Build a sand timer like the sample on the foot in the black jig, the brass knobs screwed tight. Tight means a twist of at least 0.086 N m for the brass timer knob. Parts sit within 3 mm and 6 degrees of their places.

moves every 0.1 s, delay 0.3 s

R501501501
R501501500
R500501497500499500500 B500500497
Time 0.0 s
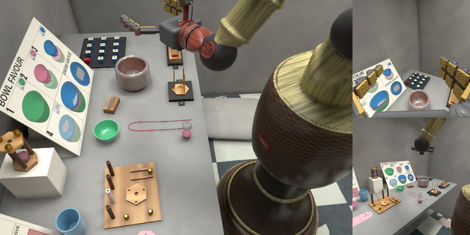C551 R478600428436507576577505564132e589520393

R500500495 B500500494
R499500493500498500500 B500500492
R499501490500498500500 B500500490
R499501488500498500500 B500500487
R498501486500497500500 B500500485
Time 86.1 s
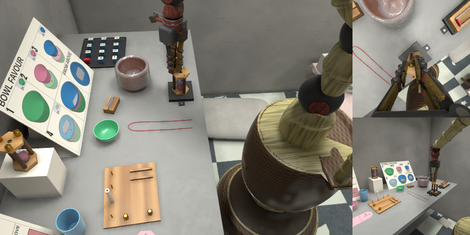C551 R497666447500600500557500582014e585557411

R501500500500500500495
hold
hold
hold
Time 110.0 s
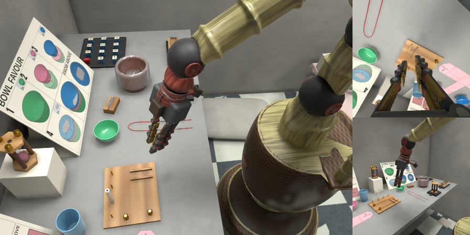C551 R484658357472596491566512426021e593554394

R498504475504483495500
R498505475504483495500
R498505475504483494500
R499505475504483494500
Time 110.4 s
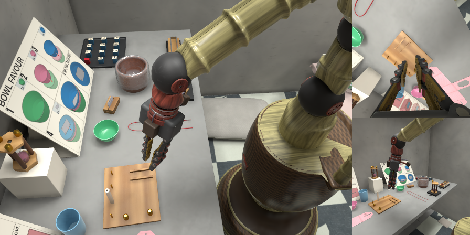C551 R483659346480598491582511444021e586556390

R499506475505483494500
R498512475505484495500
R498521477504485495500
R500536486502490496500
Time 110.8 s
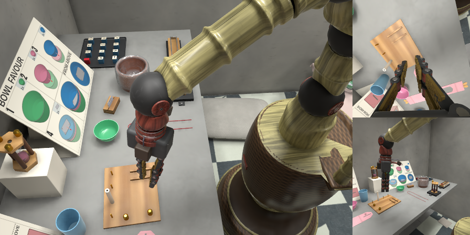C551 R481661335491599494594506468021e575559383

R501545495
R501540500500499500500
R501528501
R501514502
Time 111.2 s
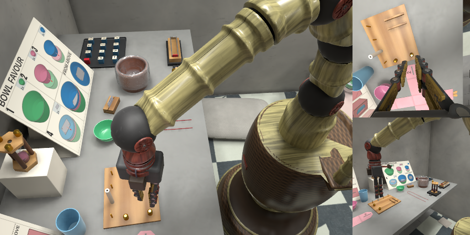C551 R480673325500600501599500489021e563567373

R501505502
hold
Re504508502
hold
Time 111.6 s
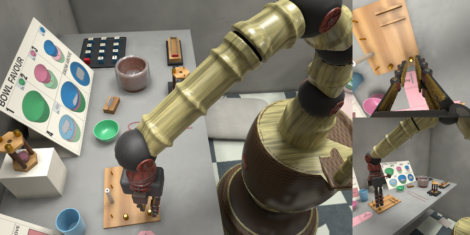C551 R480684325500600501599500490021e561569372

hold
R501510501
R501518502
R501520502
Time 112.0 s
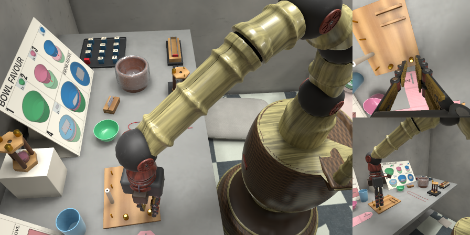C551 R480683325500600500599500490021e562570372

R500514501
R501508501
Re502504502
hold
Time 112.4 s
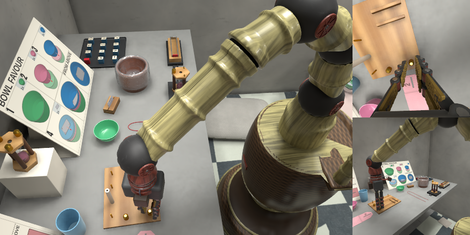C551 R480690325500600501599500490021e559572371

R501499501499500500480
hold
hold
hold
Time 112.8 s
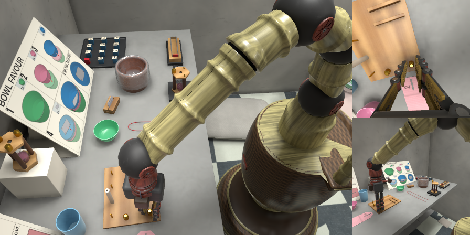C551 R480691325500600500599500490020e559573371

hold
hold
hold
hold
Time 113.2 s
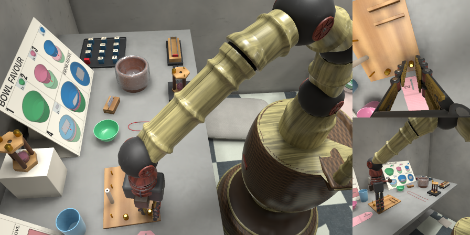C551 R480691325500600500599500490017e559573371

hold
hold
hold
hold
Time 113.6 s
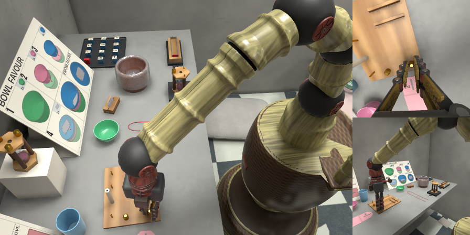C551 R480691325500600500599500490013e559573371

hold
hold
R500501502
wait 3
R501487501
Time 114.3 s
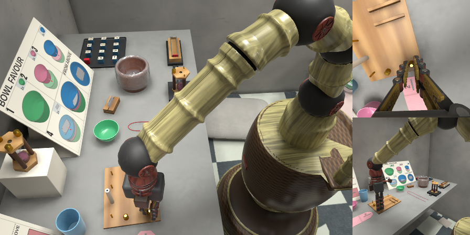C551 R480691325500600500599500490013e559573371

R501472501
R501457501
R502451502
R502449506500498502500
R503454514500496504500
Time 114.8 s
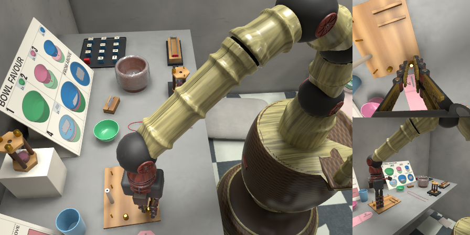C551 R480683325500600500599500490012e563569373

R506468528499493507500
R508484539499489510500
R509494545499487512500
R510499546499487512500
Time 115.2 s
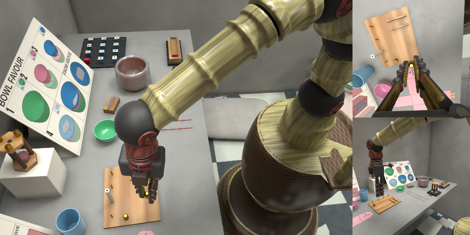C551 R481662330495600499600505494012e574561381

R510500548500487511500
R510500551501487510500
R511500552503488508500
R512501552505488507500
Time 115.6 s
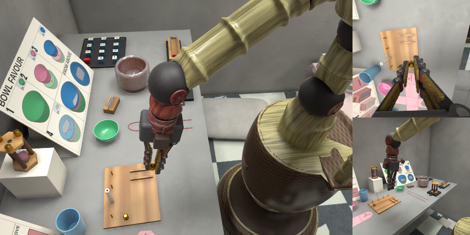C551 R485660349478597494597522513012e592556393

R511501551506488505500
R511501552507489502500
R511500552508490501500
R511501552509490500500
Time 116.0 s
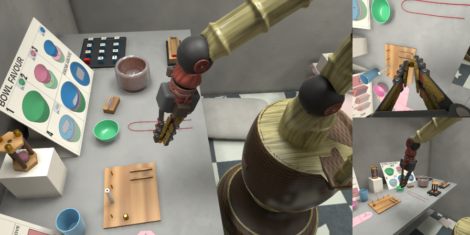C551 R489660368469595493590532530012e604555399

R512501553508490498500
R512501553507490496500
R512501552506490495500
R512502552505490493500
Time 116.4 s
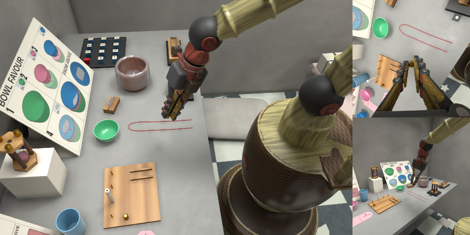C551 R495660394467594497582530550012e613555401

R512503552505490491500
R512503552504490489500
R511503551503491487500
R511503549502491486500
